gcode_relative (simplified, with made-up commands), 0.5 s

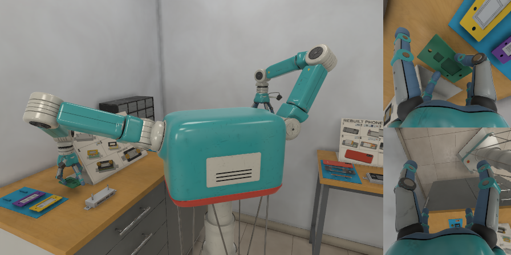R 319 -344 262, 0 0 -100, 0 100 0, 126, tips 0 -73 123, 72 0 123, 0 72 123, -72 0 123. L 250 601 55, -1 0 -100, -72 69 1, 42, tips 0 27 122, 83 0 119, 0 -28 122, -77 0 121. Base. Camera -789 299 536, 94 -22 -26, -23 -97 -2

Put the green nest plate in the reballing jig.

T2 G91 G1 X-2.9 Y-11.9 Z29.0 A0.0 B0.0 C-1.8 S27.2
T2 M100 (index) -2.3 0.0 1.3
T2 M100 (ring) 2.1 0.0 0.7
